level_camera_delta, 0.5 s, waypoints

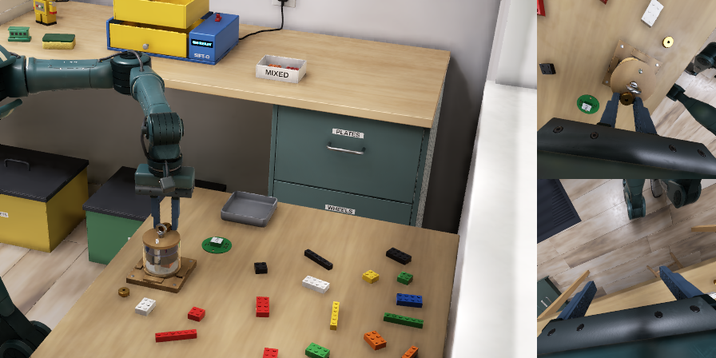R -515 781 1093, 0 100 0, 43 0 90, 110. L -167 840 1399, 1 100 1, -100 0 5, 25. Base. Camera 946, 2 46 89, 100 -5 0

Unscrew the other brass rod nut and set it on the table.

R500500500 L504500498500623501500 B500500500
